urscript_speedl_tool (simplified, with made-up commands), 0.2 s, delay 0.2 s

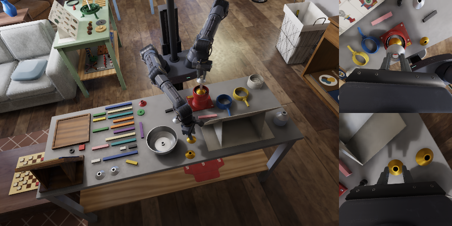R 50 1096 679, 19 98 -8, -40 0 -92, 36. L 127 896 981, 0 100 0, -92 0 40, 25. Base. Camera 1151, -6 78 62, 100 8 0

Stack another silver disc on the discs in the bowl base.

right: speedl(in_tool([0.000, 0.000, 0.000, 0.00, 0.00, 0.00]), a=5)
right: rq_move(171)
left: speedl(in_tool([0.002, -0.004, -0.003, 0.00, 0.00, 0.00]), a=5)
left: rq_move(255)
set_base([0.000, 0.000, 0.00])
